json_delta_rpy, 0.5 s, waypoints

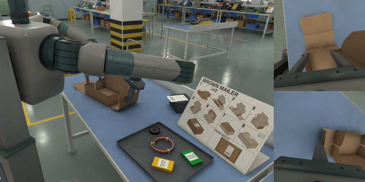R 524 -180 75, 5 28 -96, 17 94 29, 0. L 601 184 92, -1 1 -100, 98 -21 -1, 95. Base. Camera -416 -827 684, 76 48 -43, 54 -84 1

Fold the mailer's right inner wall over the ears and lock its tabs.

{"right": {"position": {"x": 11.4, "y": 57.2, "z": 57.6}, "rotation": {"roll": -15.0, "pitch": 2.8, "yaw": -0.4}, "grip": 0.36}, "left": {"position": {"x": 0.0, "y": 0.9, "z": -11.2}, "rotation": {"roll": 0.0, "pitch": 1.2, "yaw": -0.1}, "grip": 0.75}, "base": {"forward": 0.1, "left": 0.0, "turn_left": 0.0}}
